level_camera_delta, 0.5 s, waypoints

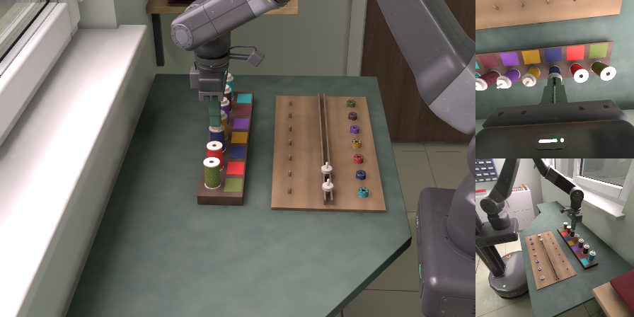R -62 707 1168, 0 100 0, -7 0 -100, 4. Camera 813, -1 57 82, 100 2 0

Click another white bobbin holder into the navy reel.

R500506500500500501515
